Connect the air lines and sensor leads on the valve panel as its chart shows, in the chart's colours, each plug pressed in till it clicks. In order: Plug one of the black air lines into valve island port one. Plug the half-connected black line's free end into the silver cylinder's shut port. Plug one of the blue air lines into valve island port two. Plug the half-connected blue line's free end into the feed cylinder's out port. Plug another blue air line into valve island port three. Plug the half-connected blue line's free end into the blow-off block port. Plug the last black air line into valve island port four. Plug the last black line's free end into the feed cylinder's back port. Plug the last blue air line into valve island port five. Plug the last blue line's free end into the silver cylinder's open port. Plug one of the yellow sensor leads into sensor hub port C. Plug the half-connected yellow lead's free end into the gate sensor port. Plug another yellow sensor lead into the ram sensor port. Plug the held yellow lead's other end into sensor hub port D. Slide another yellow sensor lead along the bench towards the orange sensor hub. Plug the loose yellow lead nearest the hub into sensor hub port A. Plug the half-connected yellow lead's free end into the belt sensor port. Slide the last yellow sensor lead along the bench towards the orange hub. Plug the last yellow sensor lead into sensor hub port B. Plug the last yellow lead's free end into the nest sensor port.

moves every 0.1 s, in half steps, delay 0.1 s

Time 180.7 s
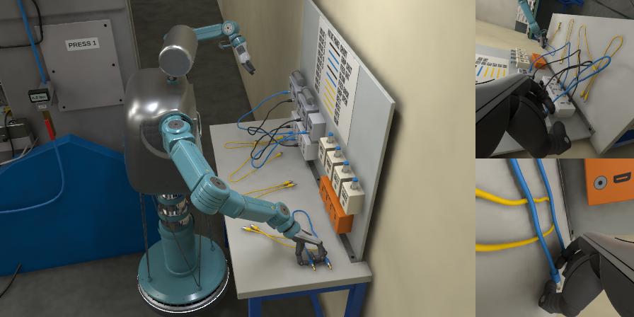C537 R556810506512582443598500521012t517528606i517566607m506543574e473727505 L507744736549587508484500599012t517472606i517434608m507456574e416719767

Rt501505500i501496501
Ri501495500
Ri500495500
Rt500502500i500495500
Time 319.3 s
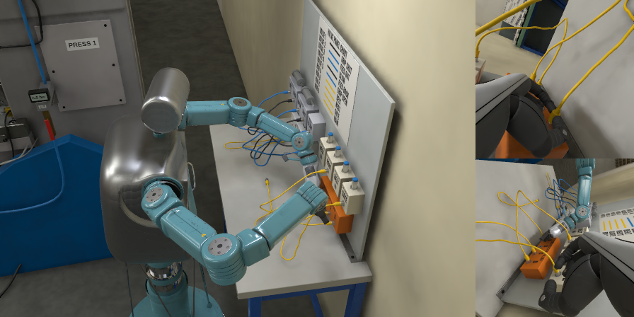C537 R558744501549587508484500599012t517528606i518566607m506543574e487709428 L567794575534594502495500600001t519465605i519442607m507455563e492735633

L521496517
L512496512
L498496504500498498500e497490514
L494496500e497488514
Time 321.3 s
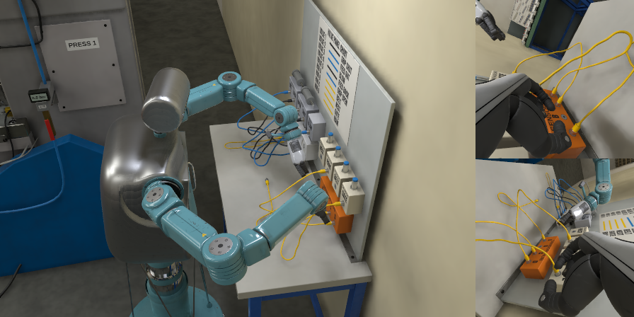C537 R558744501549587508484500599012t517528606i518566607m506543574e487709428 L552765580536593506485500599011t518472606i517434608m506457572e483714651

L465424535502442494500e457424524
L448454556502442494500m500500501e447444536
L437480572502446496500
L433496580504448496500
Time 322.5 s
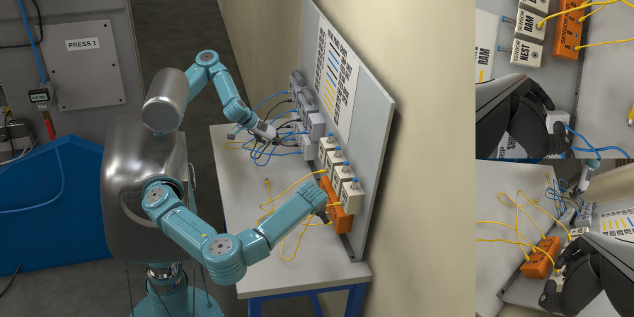C537 R558744501549587508484500599012t517528606i518566607m506543574e487709428 L522762614515587547405500530012t517472606i517434608m506457574e465702666

L500610500506462498500e572552449
L500608500506466498500e562560450
L500608500504470500500e550568454
L500596500502482500500
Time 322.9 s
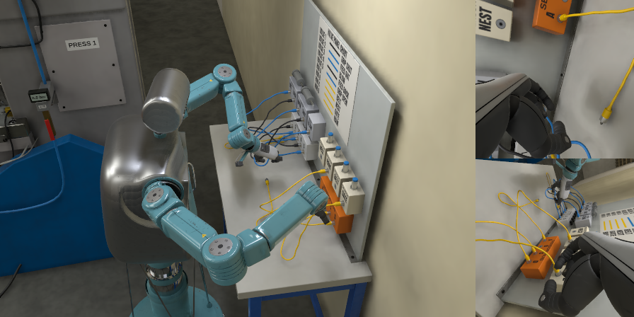C537 R558744501549587508484500599012t517528606i518566607m506543574e487709429 L521785615502585552400500503012t517472606i517434608m506457574e479713656

L498582500
L498548500
hold
hold
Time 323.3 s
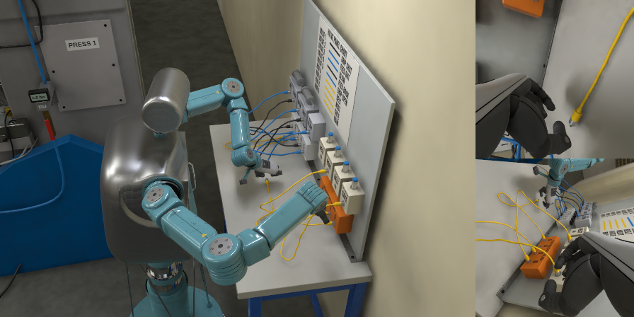C537 R558744501549587508484500599012t517528606i518566607m506543574e487709428 L521801615497585553400500495012t517472606i517434608m506457574e484724651

hold
L498522498510496500500
L498542496518494501500
L498550496514496501500e523532461
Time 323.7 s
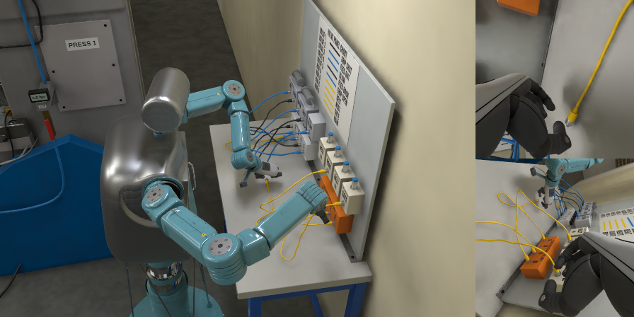C537 R558744501549587508484500599012t517528606i518566607m506543574e487709428 L520804615496582557400500494012t517472606i517434608m506457574e485725649

L500542498508500500500
L498526500
hold
hold
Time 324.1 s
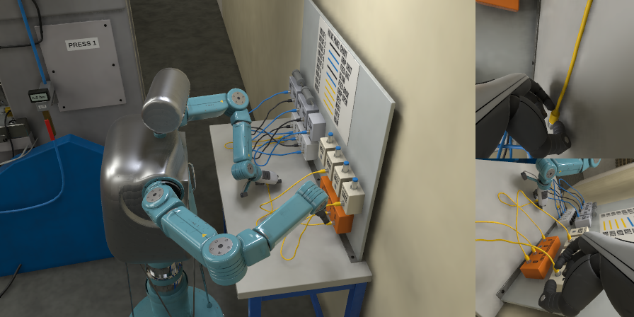C537 R558744501549587508484500599012t517528606i518566607m506543574e487709428 L520811614496579561400500493012t517472606i517434608m506457574e488731643

Lt500498500i500503500
Lt501495500i501505500
hold
Li500505500
Li500505500
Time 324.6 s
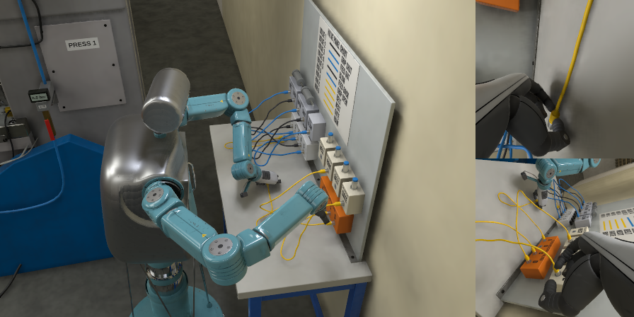C537 R558744501549587508484500599012t517528606i518566607m506543574e487709428 L521811614496579561400501493006t518468606i518437607m506457574e488731643

Lt500499500
Lt500498500i501505500
Lt500499499i500503499
Lt501492496i502508496m500500498
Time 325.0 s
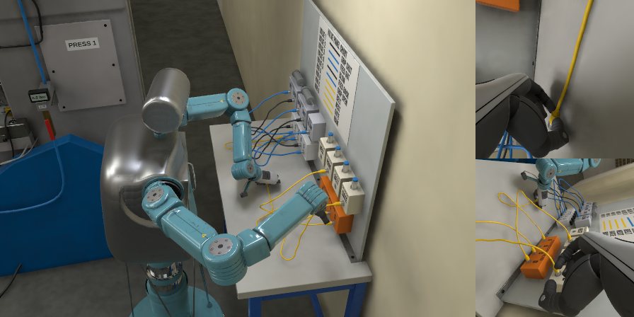C537 R558744501549587508484500599012t517528606i518566607m506543574e487709428 L521810614496579561400501493003t517467606i518441608m506457574e488731643

Lt502486492i503514491m500500497
L498498500t502484492i503515491m500500497
L498478496t502483491i503517490m500500497
L500456492t502485492i503516491m500500497
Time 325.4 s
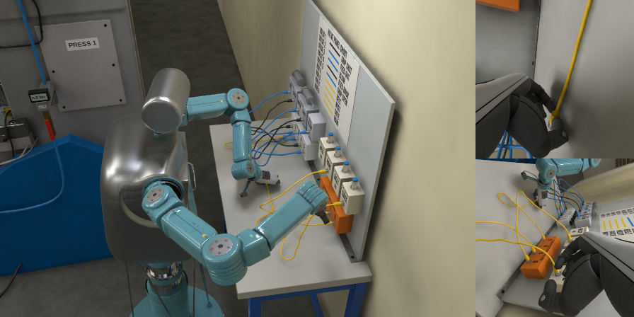C537 R558744501549587508484500599012t517528606i518566607m506543574e487709428 L520810614496579561400500493002t518466606i519441607m506456571e488731643

L502442490t501488494i502512494m500500497
L500444492t500493496i501508496m500500497
L500464496m500500497
L500486498m500500497
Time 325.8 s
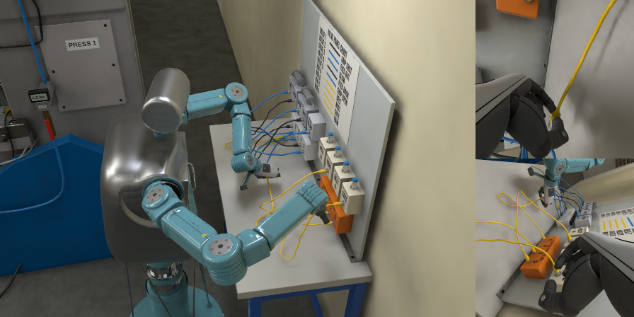C537 R558744501549587508484500599012t517528606i518566607m506543574e487709428 L520799613496579561400500493002t518466606i518442608m506456567e488725645

Lt501492496m500500497
hold
Lm500499498
L502484496e502484496
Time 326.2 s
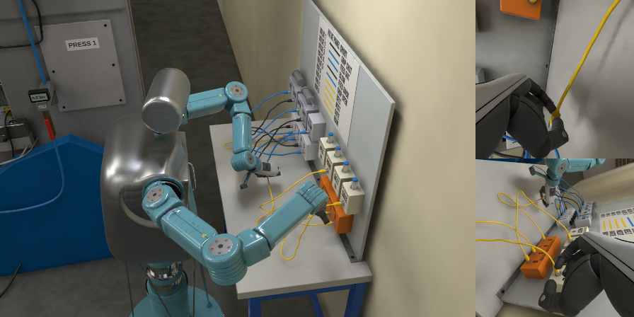C537 R558744501549587508484500599012t517528606i518566607m506543574e487709428 L520798612496579561400500493002t518466606i518442608m506456563e488724645

L506452490e502466496
L511420480500502500500e500452498
L513404472500504500500e500442494
L521404461498518500500
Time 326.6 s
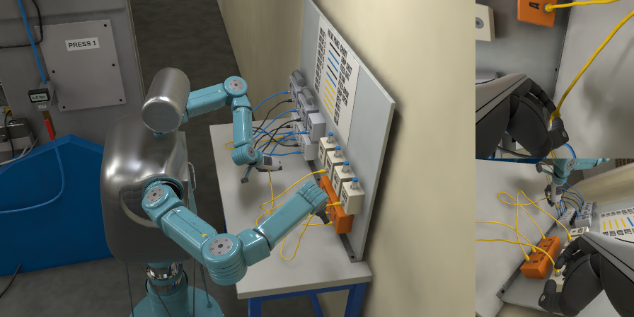C537 R558744501549587508484500599012t517528606i518566607m506543574e487709428 L522787610497579561400500494003t518466606i518442608m506455562e488719645

L528416445496536502500
L535434433496550502500
L537454429496558502500t501490495i502509494
L537466429496562502500t501489494i502511493e492476504
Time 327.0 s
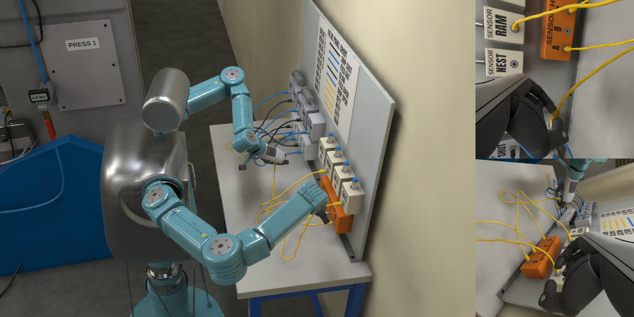C537 R558744501549587508484500599012t517528606i518566607m506543574e487709428 L529771598512581558402499521003t518466606i518442608m506455562e487708643

L535470433494564502500t502487493i503513492e488478512
L532472437494566504500t502485492i503514491
L530474441494566504500t502483491i504516490
L528478445494564504500t502482490i504516489
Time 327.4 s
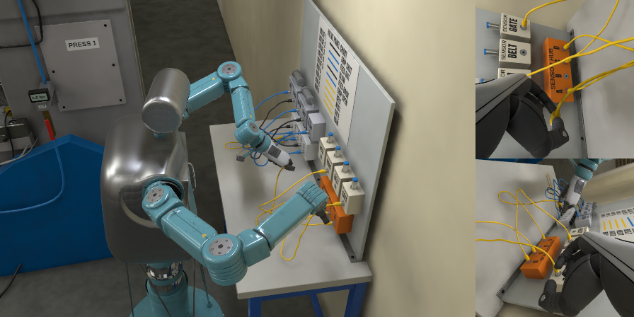C537 R558744501549587508484500599012t517528606i518566607m506543574e487709429 L536765583534583545422498563002t518466606i518442608m506455562e485703645

L526480451494564504500
L526482453496564506500e490488510
L526480453496566506500e496484498
L532476443496560504500e509486480
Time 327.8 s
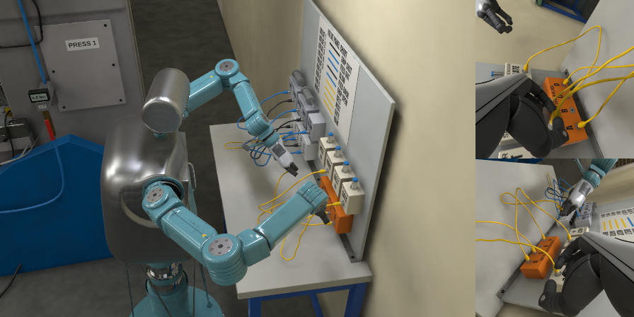C537 R558744501549587508484500599012t517528606i518566607m506543574e487709428 L542761572547585524458498591002t519466606i518442608m506455562e483702648

L541468427496548504500e526490453
L547462414496534502500e539496429
L550458406498518500500
L547476422
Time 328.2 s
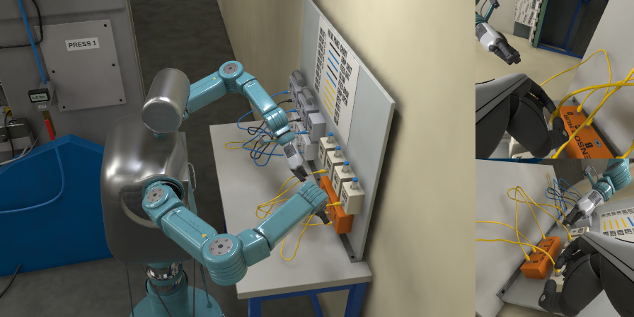C537 R558744501549587508484500599012t517528606i518566607m506543574e487709429 L551754555550587506488500599002t519466606i518442608m506455562e488700639

L546510454
L551532486
L556532504
L546522506
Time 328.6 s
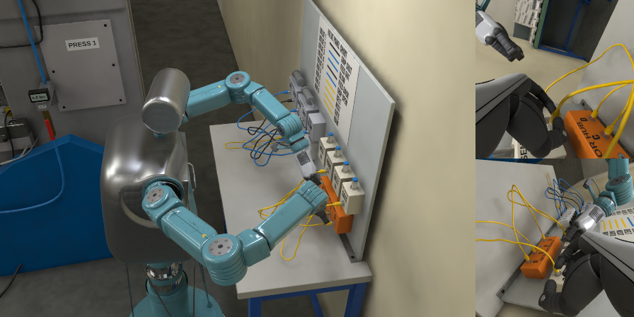C537 R558744501549587508484500599012t517528606i518566607m506543574e487709428 L561756547549587506489500599002t519466606i518442608m506455562e494704626

L524510503
L506504502500500500500
L500500502t500484491i503515490
Lt500488493i503512493m500499499
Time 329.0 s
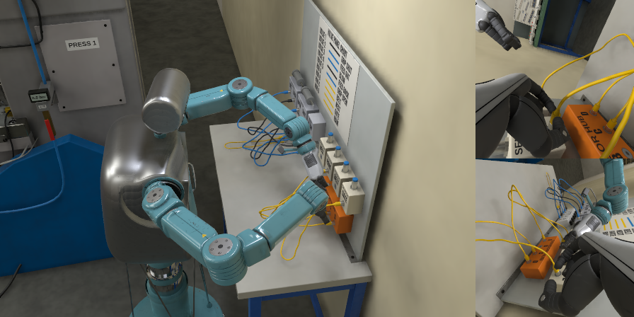C537 R558744501549587508484500599012t517528606i518566607m506543574e487709428 L566758548549587506489500599002t519466606i518442608m506455562e496709623

Lt499493496i501508496
hold
Lt502494497m500500501
Li501508495
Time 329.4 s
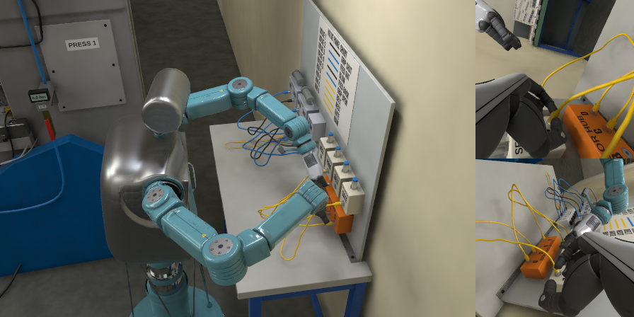C537 R558744501549587508484500599012t517528606i518566607m506543574e487709428 L566758548549587506489500599002t516465606i518442608m506454562e496709623

hold
L504504494500496500500
L512508488498492500500
L516508489498492502500e505498476
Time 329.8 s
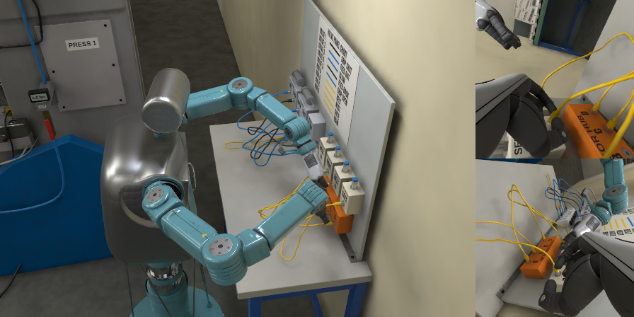C537 R558744501549587508484500599012t517528606i518566607m506543574e487709428 L566758547549587507487500599002t517466606i518442608m506455563e496709623

L516504495
L514500501500498500500
L512502502
L510500500
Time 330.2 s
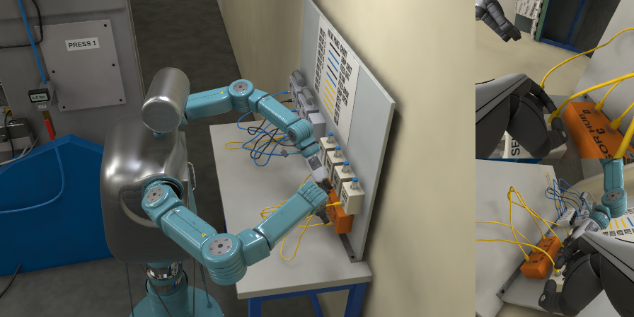C537 R558744501549587508484500599012t517528606i518566607m506543574e487709428 L569759546548587508484500599002t517466606i518442608m506455563e496709619

Lt501493497
L504498502t501491496i502510494
Lt501489495i502512493
Lt501487494i503513492
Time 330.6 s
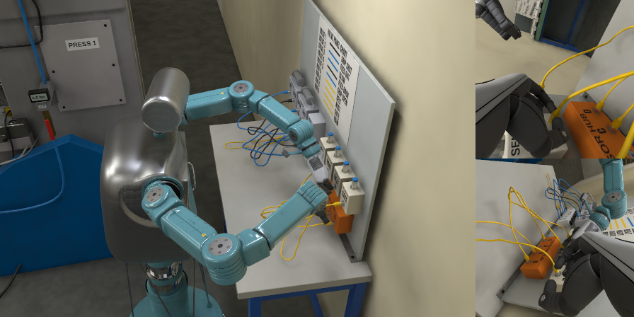C537 R558744501549587508484500599012t517528606i518566607m506543574e487709428 L570759546548587508484500599002t518466606i518442608m506455563e497710618

L504498504500502500500t502484492i504516490
L504498506500510500500t502483491i504517489
L508498506500514498500
L514498509500510498500
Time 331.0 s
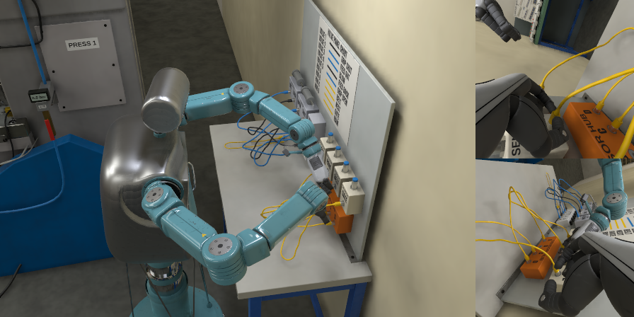C537 R558744501549587508484500599012t517528606i518566607m506543574e487709428 L570759546548587505489500599002t519465606i518442608m506455563e497711619

L520498511
L524498513500500500500
L525498515
L521498515
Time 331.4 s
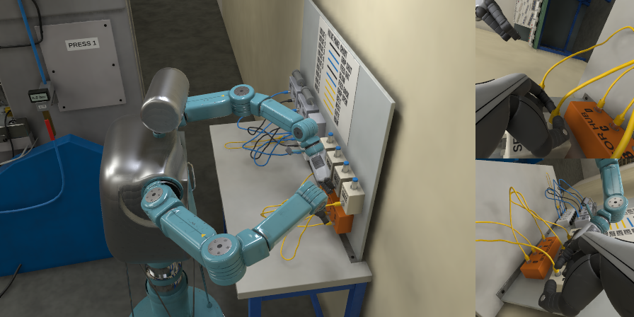C537 R558744500549587508484500599012t517528606i518566607m506543574e487709428 L572759546549587504492500600002t520465606i518442608m506455563e497713618

L513498515
L502498506
L494498502
L494498500
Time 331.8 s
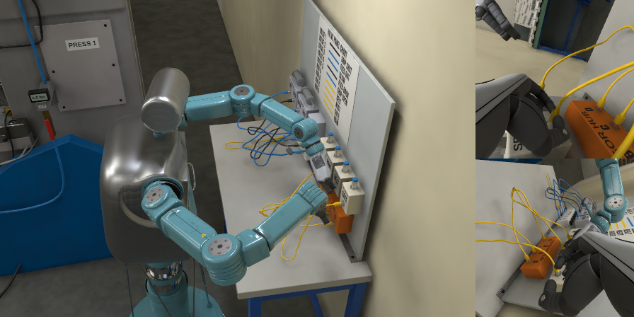C537 R558744501549587508484500599012t517528606i518566607m506543574e487709428 L572759546549587504492500600001t520465606i518442608m506455563e497713618

hold
hold
L498498502t500489494i502512493
L498496502t500497499i500503499
L482472501t500501500i500499500
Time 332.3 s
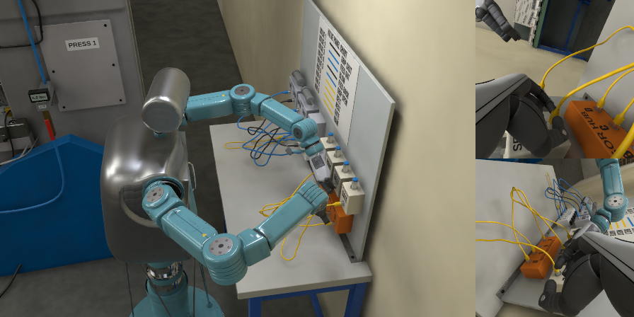C537 R558744501549587508484500599012t517528606i518566607m506543574e487709429 L571759547549587504492500600002t519465606i518442608m506455563e497713618

L462450505t500502500i500499500e489454528
L445446528t501502499i500498499
L440460558500498502500t499507501i499493499m500501505
L441478584m500502507
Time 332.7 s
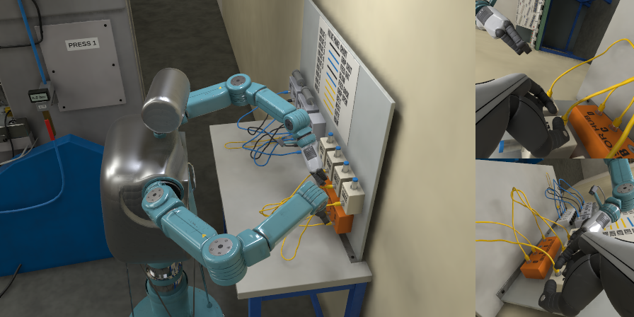C537 R558744501549587508484500599012t517528606i518566607m506543574e487709428 L563750550550587504491500600005t519467606i518440608m506455563e495706625

L444490596500498502500m500502507e452484596
L446496598m500500506e444490596
L446496598500498502500m500500504e439496592
L446500598m500500503
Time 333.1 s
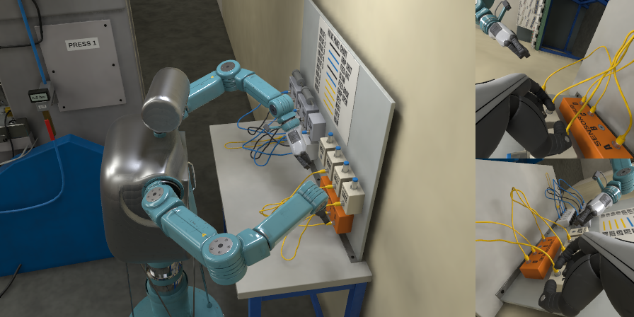C537 R558744501549587508484500599012t517528606i518566607m506543574e487709428 L552748569549587504490501599012t518472607i517434608m506457572e485702645

L446498600502498502500
L446496600502498502500
L446496600500496504500e421514569
L446496598e418518563
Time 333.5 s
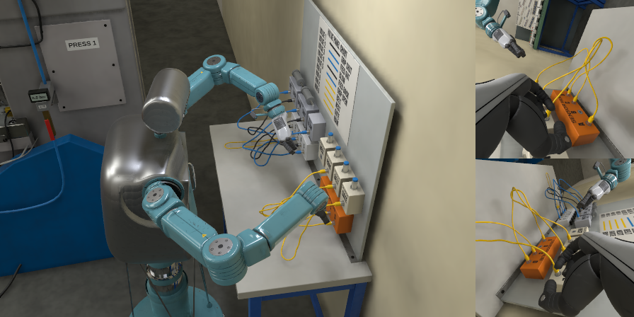C537 R558744501549587508484500599012t517528606i518566607m506543574e487709428 L541747590548587506488500599012t518472607i517434608m506457574e471704662

L446498598e416520555
L446498598502498502500e414524549
L446496600e408522543
L446496600500498502500
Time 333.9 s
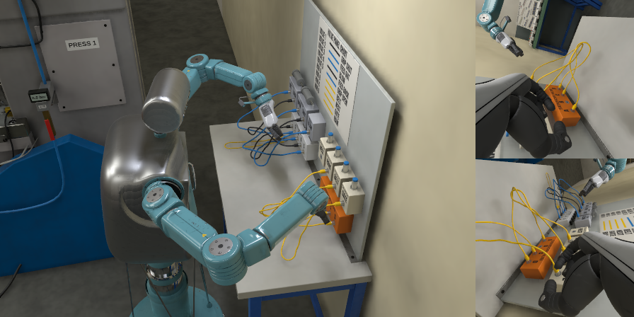C537 R558744501549587508484500599012t517528606i518566607m506543574e487709428 L531746607548588506487500599012t518472607i517434608m506457574e453708674

L448498598500498502500
L453498588
L459498575502498502500
L476498545
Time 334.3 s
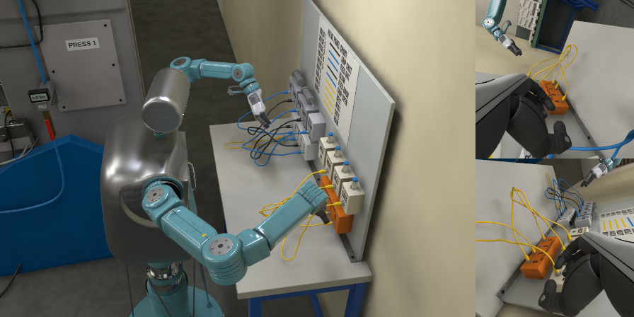C537 R558744501549587508484500599012t517528606i518566607m506543574e487709428 L519745629547588506485501599012t518472607i517434608m506457574e435714680

L493500518
hold
hold
hold
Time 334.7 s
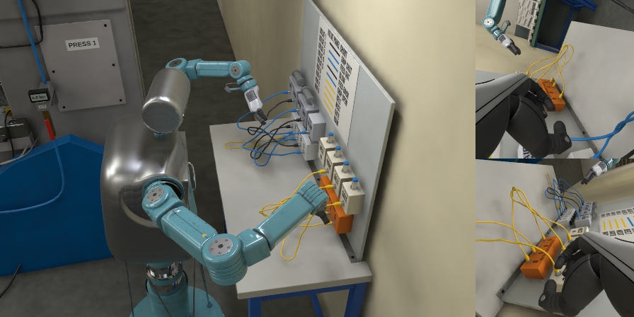C537 R558744501549587508484500599012t517528606i518566607m506543574e487709428 L517745633547588507485500599012t518472607i517434608m506457574e430715681

B498504500
L500500500 B493515500
B486529500
L494500508498500500500 B480540500
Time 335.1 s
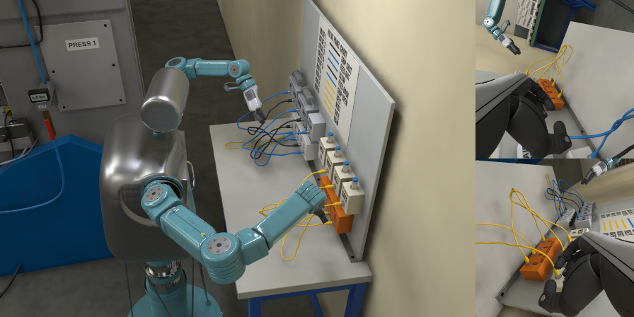C537 R556745504549587508484499599012t517528606i518566607m506543574e486709431 L515745636546588508485499599012t518472607i517434608m506457574e429715683

B477546500
B477546500
B481539500
B487527500
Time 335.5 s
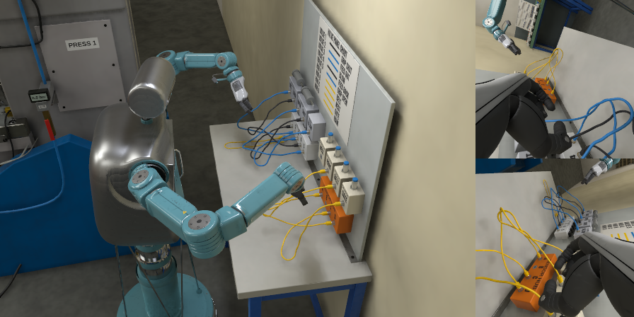C537 R543744523549587508484500599012t517528606i518566607m506543574e474709448 L502745655546588507485500599012t518472607i517434608m506457574e417715701

L504500496 B494513500
hold
hold
hold
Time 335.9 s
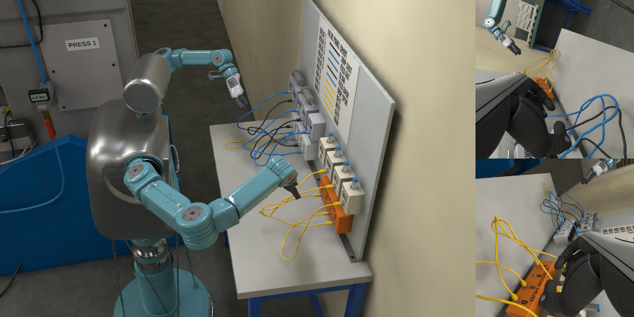C537 R540744527549587508484500599012t517528606i518566607m506543574e469709455 L499745659546588507485500599012t518472607i517434608m506457574e412715708

hold
hold
hold
hold
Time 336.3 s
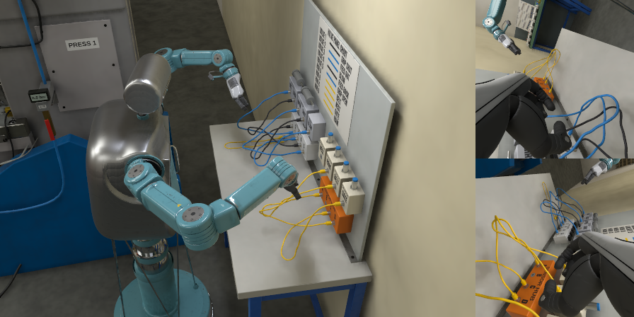C537 R540744527549587508484500599012t517528606i518566607m506543574e469709455 L499745659546588507485500599012t518472607i517434608m506457574e412715707

hold
R505500466 L483504525t499502499i500499500
R511500430 L464506551500500502500t499507500i499493500
R514500404 L447508570t497510501i498488500
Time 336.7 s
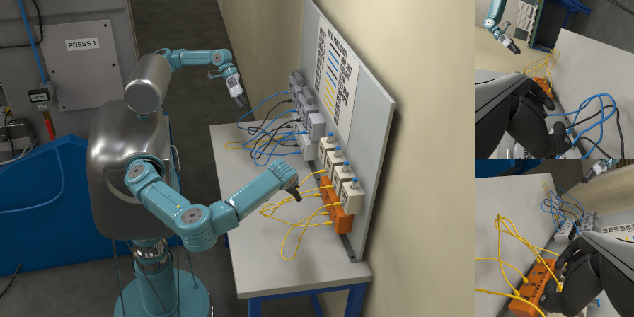C537 R541744522549587508484500599012t517528606i518566607m506543574e468710454 L497746663546588507485500599013t517473606i517433608m506457574e411716707

R514498396 L441510578500500502500t497514508i498484508
R514500400500502500500 L441514584500500504500t498515514i498483517
R513500414e482504491 L443518582502500504500t500516515i500486515
R508500448e490496496 L447536574506500504500t502509509
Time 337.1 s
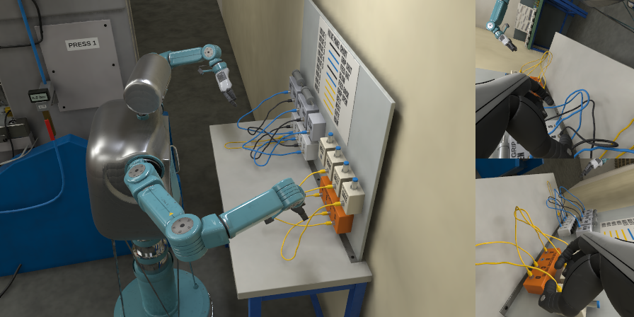C537 R544744502550586508485499599012t517528606i518566607m506543574e463713449 L485748679545589507485500599042t515491618i514411622m506457574e397721708

L454558564512500506500t502505504
L468580545516500507500
L485592523520500507500
L494602508522498505500t499501500e492508496
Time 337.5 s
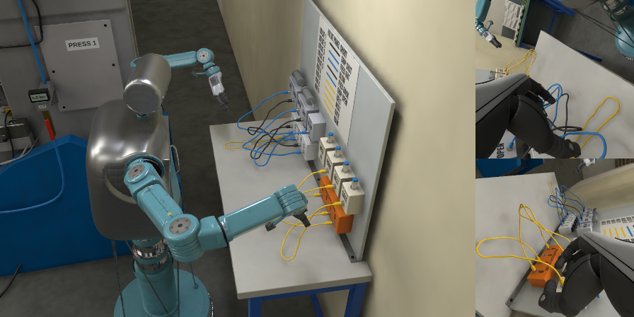C537 R544744498550587508485500599012t517528606i518566607m506543574e461713449 L477761691542590514485492599051t517498625i515407625m506457574e387724706

L498604500520498505500e500506498
R500500500 L500604498514500505500e506502500
L500600498510500502500e512500500
L500592500
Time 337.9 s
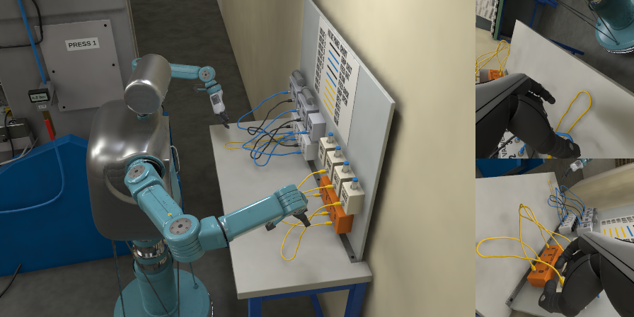C537 R544744498550587508485500599012t517528606i518566607m506543574e462713449 L476783691539589525485479597052t516499625i515407625m506457574e387725706

L500576500
L498544500
L498516500
hold
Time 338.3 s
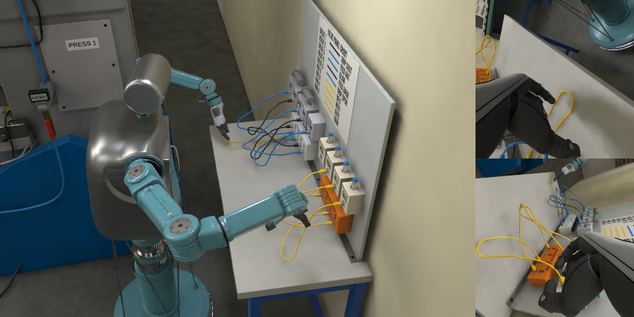C537 R544744498549587508485500599012t517528606i518566607m506543574e461713449 L476796691539588527485477596052t516499625i515407625m506457574e390725706

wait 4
L502498498
hold
hold
hold
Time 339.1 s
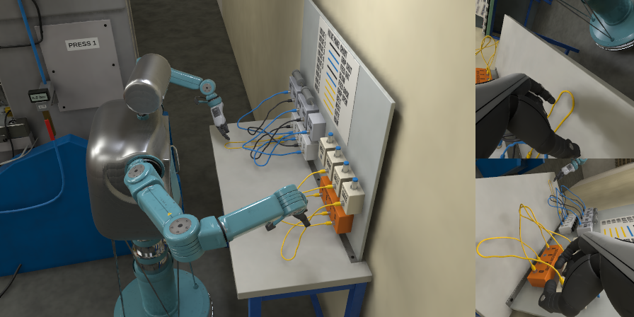C537 R544744498549587508485500599012t517528606i518566607m506543574e461713449 L476796691539588527485478596052t516499625i515407625m506457574e390725706

L500522500
L500544498
L501546484
L499532466
